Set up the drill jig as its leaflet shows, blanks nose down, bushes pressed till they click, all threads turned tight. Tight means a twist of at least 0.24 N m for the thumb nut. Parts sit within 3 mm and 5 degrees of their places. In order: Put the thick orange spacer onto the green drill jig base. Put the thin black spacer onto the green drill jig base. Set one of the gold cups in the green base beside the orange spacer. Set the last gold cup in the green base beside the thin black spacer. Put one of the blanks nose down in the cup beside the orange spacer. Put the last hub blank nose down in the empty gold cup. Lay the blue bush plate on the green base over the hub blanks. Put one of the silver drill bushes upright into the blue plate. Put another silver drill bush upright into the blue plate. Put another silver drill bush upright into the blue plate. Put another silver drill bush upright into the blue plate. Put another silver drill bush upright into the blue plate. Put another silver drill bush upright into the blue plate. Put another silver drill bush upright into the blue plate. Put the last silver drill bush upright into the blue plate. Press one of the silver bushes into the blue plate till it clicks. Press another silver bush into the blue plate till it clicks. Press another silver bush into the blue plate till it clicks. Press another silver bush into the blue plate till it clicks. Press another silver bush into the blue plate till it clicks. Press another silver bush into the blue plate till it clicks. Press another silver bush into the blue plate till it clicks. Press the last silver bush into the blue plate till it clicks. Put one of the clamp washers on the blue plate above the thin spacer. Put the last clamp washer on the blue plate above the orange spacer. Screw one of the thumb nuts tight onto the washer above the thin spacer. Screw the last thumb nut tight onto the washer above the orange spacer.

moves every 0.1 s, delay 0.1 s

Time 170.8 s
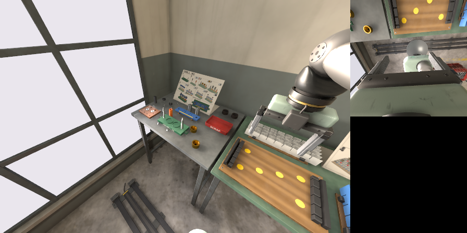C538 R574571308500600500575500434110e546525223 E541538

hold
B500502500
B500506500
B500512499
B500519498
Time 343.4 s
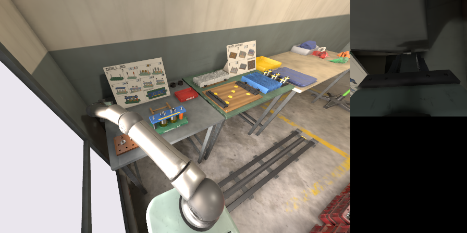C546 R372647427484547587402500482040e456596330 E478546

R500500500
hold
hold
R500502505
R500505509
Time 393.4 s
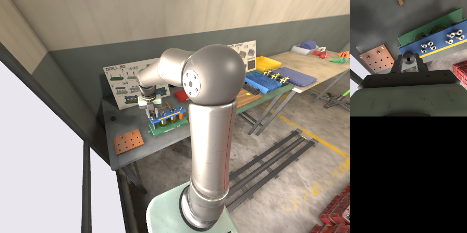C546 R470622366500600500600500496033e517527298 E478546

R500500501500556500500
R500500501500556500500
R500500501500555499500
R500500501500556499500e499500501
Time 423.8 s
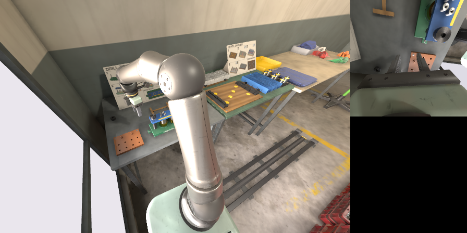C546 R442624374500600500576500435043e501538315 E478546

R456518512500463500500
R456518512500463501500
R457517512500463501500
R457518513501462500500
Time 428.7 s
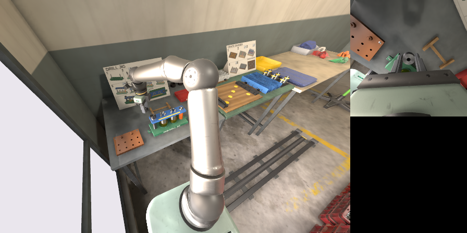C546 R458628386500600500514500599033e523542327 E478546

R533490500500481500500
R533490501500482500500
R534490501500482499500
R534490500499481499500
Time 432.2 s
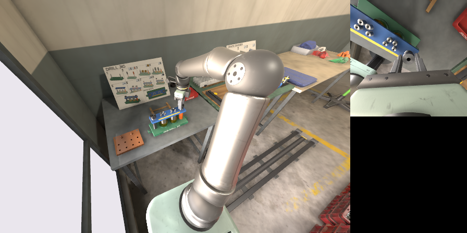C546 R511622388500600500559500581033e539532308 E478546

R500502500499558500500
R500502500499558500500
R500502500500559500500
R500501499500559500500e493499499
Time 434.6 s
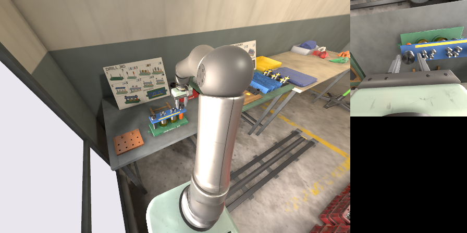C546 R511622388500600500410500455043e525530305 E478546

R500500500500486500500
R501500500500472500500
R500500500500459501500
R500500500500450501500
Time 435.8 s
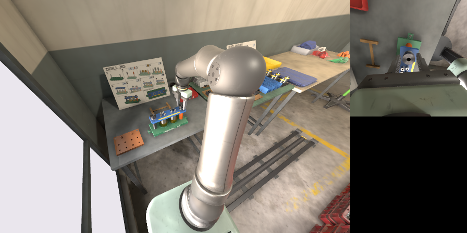C546 R511622388500600500582500443043e531530306 E478546

R500500500499445500500e511502503
R500500500499445500500
R500500500500445500500
R500500500500445500500
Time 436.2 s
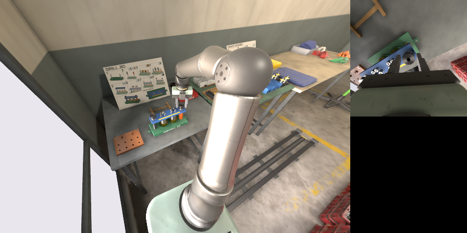C546 R511622388500600500597500523043e535531307 E478546

R500500500500446500500
R500500500500446501500e513503503
R500500500500445500500
R501500500500445500500
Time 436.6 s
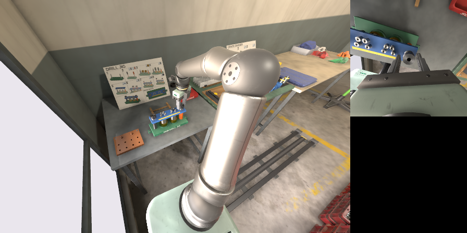C546 R511622388500600500548500588043e540532308 E478546

R499500500500445500500
R500500500500445500500e516506505
R500501500500446500500
R500500500500446500500
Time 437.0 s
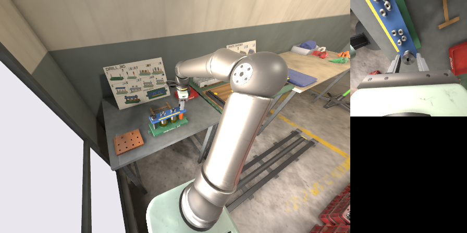C546 R511622387500600500467500594043e546534310 E478546

R500500500500445500500
R500500500500447500500
R500500500500457501500e518509506
R500500500500470501476
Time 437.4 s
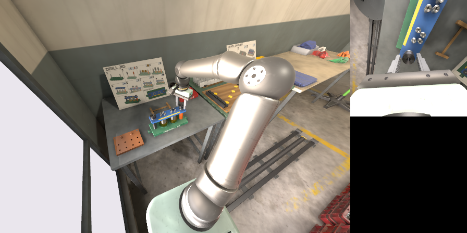C546 R511622388500600500411500545043e554537313 E478546

R501500500500484500500
hold
hold
R499500500500503500500
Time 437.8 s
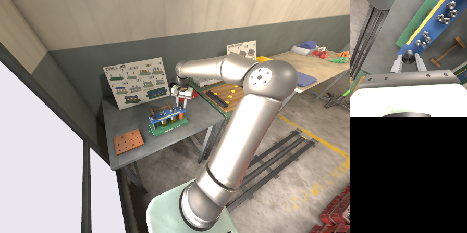C546 R511622388500600500405500532033e556538313 E478546

R499501500500514500500
R500501500500528500500
R500501500500541500500
R500501500500551500500
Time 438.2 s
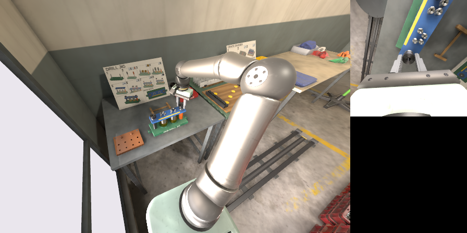C546 R511622388500600500425500566033e551536311 E478546

R499501500500554500500
R499501500500554500500e485494496
R499501500499555500500
R499501500499555500500
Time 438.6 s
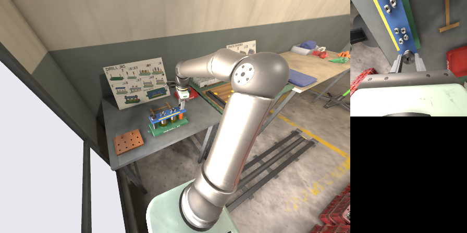C546 R511622388500600500498500600033e544533309 E478546

R499501500500555500500
R499500500500555500500
R499500500499555500500
R499500500500555500500e492499499
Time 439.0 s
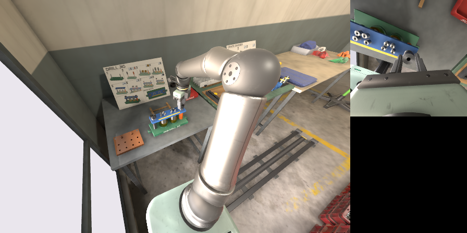C546 R511622387500600500573500568033e537531307 E478546

R499500501500554500500
R500500501500555500500
R500500501500555500500
R500500501500555500500
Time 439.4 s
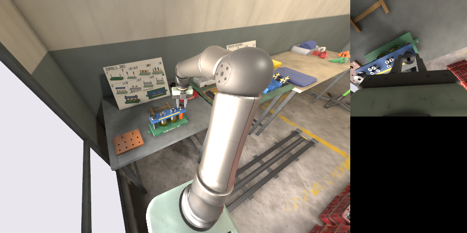C546 R511622387500600500600500491033e534530307 E478546

R500500501500555500500
R500500501500555500500
R500500501500555500500
R500500500500555500500
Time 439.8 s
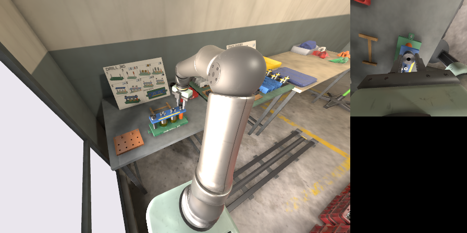C546 R511622387500600500560500420033e530530306 E478546

R500500500500555500500e497500500
R500500500500554500500
R500500500500555500500
R500500500500555500500
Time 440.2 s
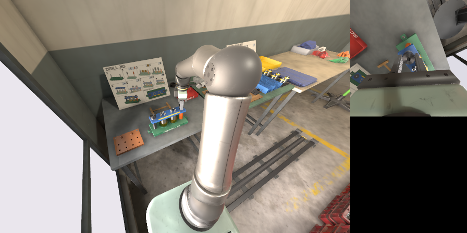C546 R511622387500600500480500402033e528530305 E478546

R500500500500555500500
R500500500500553500500
R500500500500543500500
R500500500500531500500
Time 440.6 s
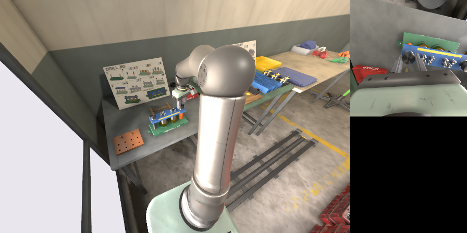C546 R511622388500600500418500443033e525529305 E478546

R500500500500517500500
hold
hold
R500500500500500500510
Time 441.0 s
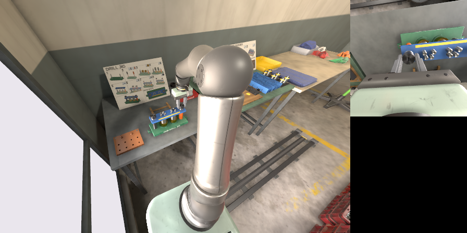C546 R511622388500600500410500456033e524529305 E478546

hold
hold
hold
R500500500500497500500
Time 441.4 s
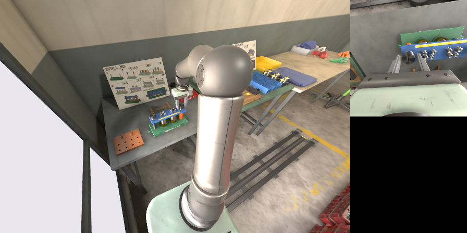C546 R511622388500600500410500456043e524529305 E478546

R500500500500486500500
R500500500500472500500
R500500500500459500500
R500500500500450500500e509500502
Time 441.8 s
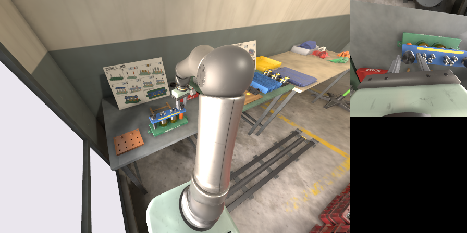C546 R511622388500600500435500424043e525529305 E478546

R500500500500446500500
R501500500500445500500
R499501500499445500500
R500501500499445500500
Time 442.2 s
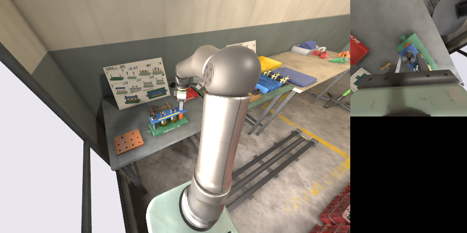C546 R511623388500600500512500401043e528530306 E478546

R500500500500445500500
R500499499500446500500
R500500500500445500500
R500501501500445501500e511502502
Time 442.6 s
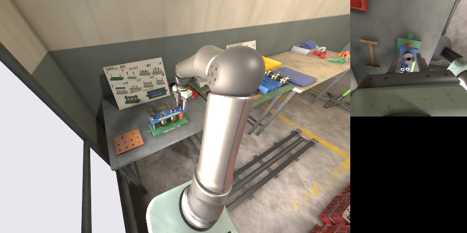C546 R511623387500600500582500443043e531530306 E478546

R500500500500446500500
R501500500500446500500
R499500500500445500500
R500500500500445500500
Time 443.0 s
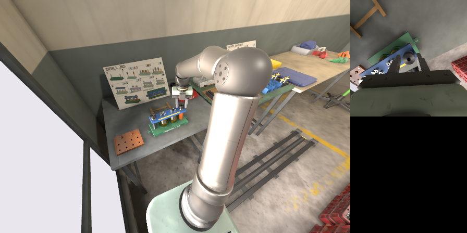C546 R511623388500600500597500522043e535531307 E478546

R500500499500445500500e512503503
R500500500500445500500
R501500500500446500500
R500500500500445500500
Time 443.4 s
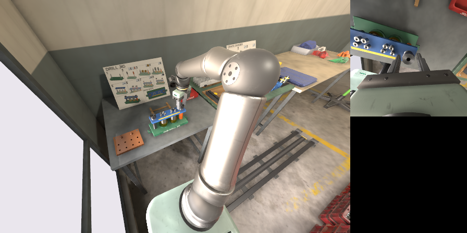C546 R511622387500600500548500588043e540532308 E478546

R500501500500445500500e515504505
R500500500500445500500
R500500500500446500500
R500500500500446500500
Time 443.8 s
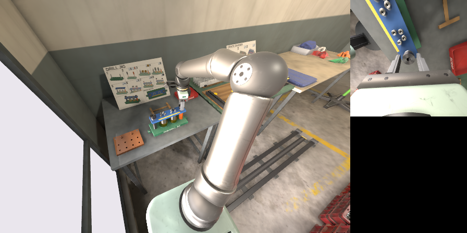C546 R511623388500600500467500594043e546534310 E478546

R500500500500445500500
R500500500500447500500e520510507
R500500500500457500500
R500500500500470501476
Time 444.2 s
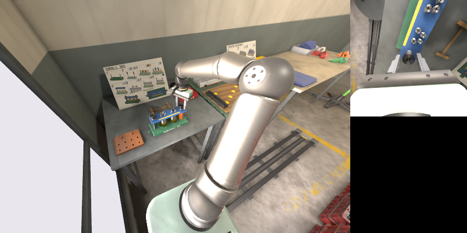C546 R511623387500600500411500545043e554538313 E478546

R499500500500484500500
R500501500500495500500
hold
R500501500500503500500
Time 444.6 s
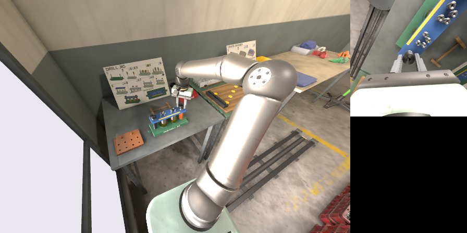C546 R511622387500600500405500532033e555538313 E478546

R500501500500514500500
R500501500500528500500
R500501500500542500500
R500501500500551500500
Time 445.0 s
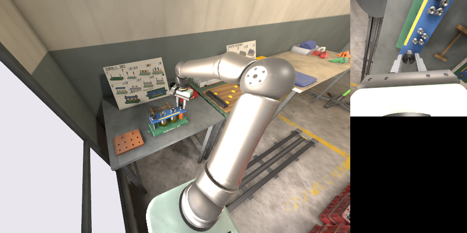C546 R511623387500600500425500566033e551536311 E478546

R500501500500554500500
R500501500500554500500
R500501500500555500500e487496497
R500501500500555500500
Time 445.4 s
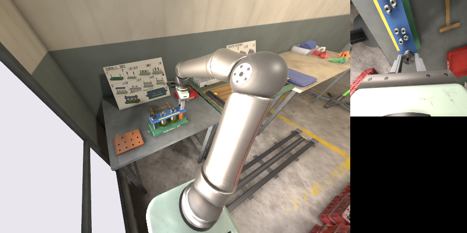C546 R511623388500600500498500600033e543533309 E478546

R500501500500555500500
R500501500500555500500
R500501500499554500500
R500501500499554500500
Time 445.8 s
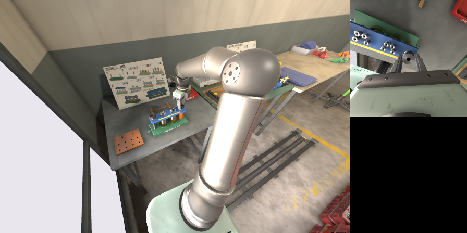C546 R511623388500600500573500568033e537531308 E478546

R500501500500555500500
R500501500500555500500e493499499
R500501500500555500500
R500501500500555500500
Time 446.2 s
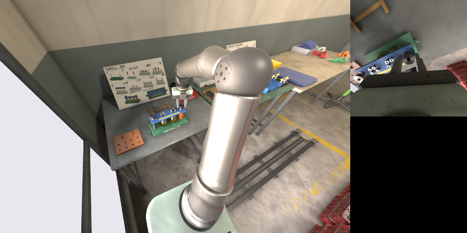C546 R511623388500600500600500491033e533530307 E478546

R500501500500555500500
R500501500500555500500
R500501500499555500500
R500501500500554500500
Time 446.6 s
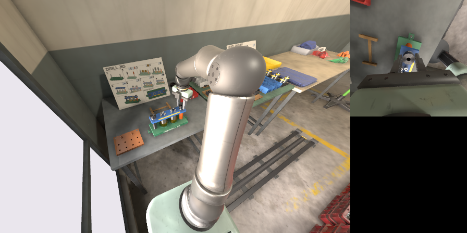C546 R511623388500600500560500420033e530530306 E478546

R500501500500555500500e496499500
R500501500500555500500
R500501500500555500500
R500501500500555500500
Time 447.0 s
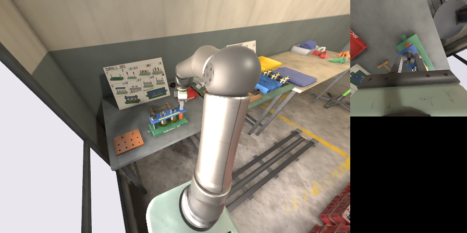C546 R511623388500600500480500402033e527530306 E478546

R500501500500555500500
R500501500500553500500
R500500500500543500500
R500500500500531500500
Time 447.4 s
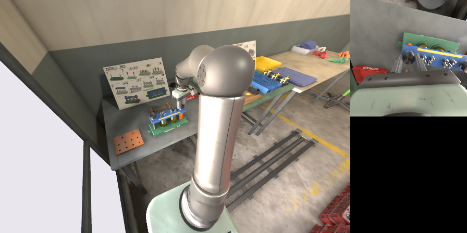C546 R511623387500600500415500447033e524529305 E478546

R500500500500516500500
R500500500500505500500
hold
hold
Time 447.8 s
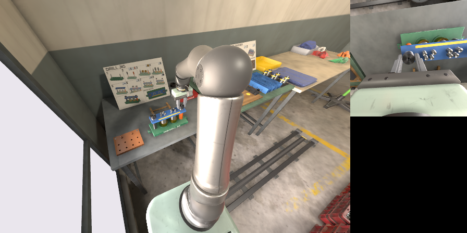C546 R511623387500600500410500455033e524529305 E478546

R500500500500500500510
hold
hold
hold
R500500500500492500500
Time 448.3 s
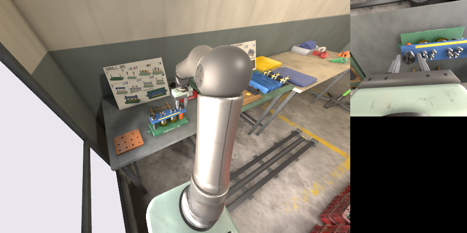C546 R511623387500600500410500455043e524529305 E478546

R500500500500479500500
R500500500500465500500e507501502
R500501500500454500500
R500500500500448500500
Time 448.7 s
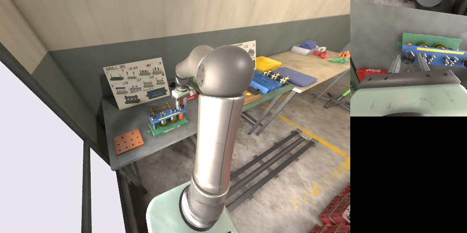C546 R511623387500600500435500424043e526530305 E478546

R499500500500445500500
R500500500500445500500
R500500500500445500500
R500500500500445500500
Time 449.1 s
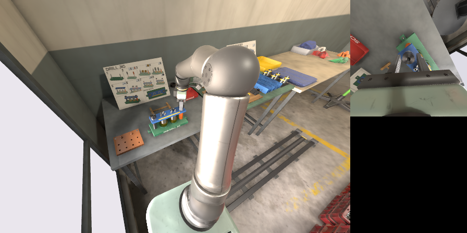C546 R511623387500600500512500401043e528530305 E478546

R501500500499445500500e510502503
R500500500499445500500
R500500501500445500500
R499500500500445500500
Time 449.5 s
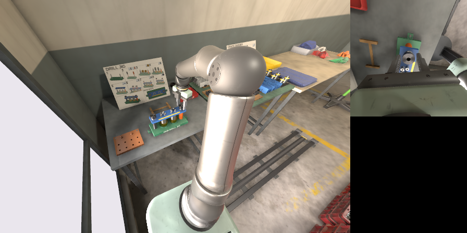C546 R511623387500600500582500443043e532530306 E478546

R500500500500446500500
R500500500500445500500
R500500500500445500500e512502503
R501501500500445500500
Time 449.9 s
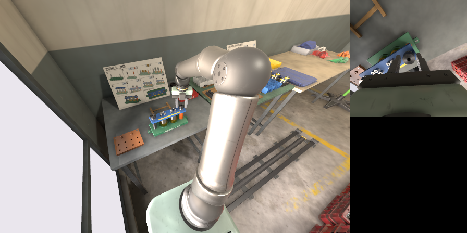C546 R510623388500600500597500523043e536531307 E478546

R501501500500446500500
R499500500500445500500
R500500500500445500500
R500500500500446500500
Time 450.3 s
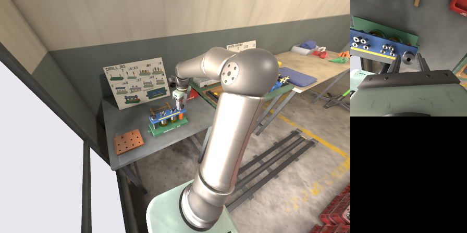C546 R511623388500600500548500588043e540532308 E478546

R500500500500445500500e516505505
R500500500500445500500
R501500500500446500500
R499500500500445500500
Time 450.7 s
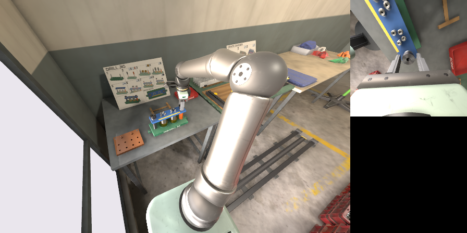C546 R511623388500600500467500594043e547534310 E478546

R500501500500445500500
R500500500500452500500e519510507
R500500500500463500500
R500500500500477500476
